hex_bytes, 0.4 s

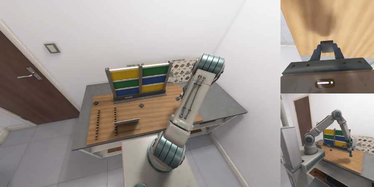R 422 748 513, 20 98 7, -36 1 93, 37. Base. Head -11 49. Camera 855, 0 76 65, 100 0 0

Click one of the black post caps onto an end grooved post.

7127FB388800800800C0C800800800800800
